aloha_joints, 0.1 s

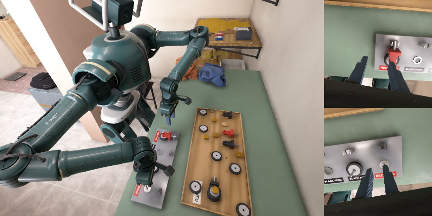R joints 91 94 -109 130 -101 76 -151, 287 -376 102, 0 1 -100, 15 -99 -1, 21. L joints 99 -3 -108 109 -88 70 -76, 280 -76 119, 0 0 -100, -10 -99 0, 43. Torso joints 415. Base. Camera 451 -583 703, -28 67 -68, 94 32 -7
[1.723, -0.044, -1.889, 1.903, -1.528, 1.213, -1.331, 0.39, 1.592, 1.647, -1.902, 2.276, -1.766, 1.335, -2.642, 0.19, 0.415, 0.000, 0.000, 0.000]

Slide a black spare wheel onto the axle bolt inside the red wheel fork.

[1.759, 0.079, -1.907, 2.054, -1.540, 1.202, -1.407, 0.39, 1.603, 1.456, -1.867, 2.220, -1.721, 1.354, -2.497, 0.56, 0.414, 0.000, 0.000, 0.000]
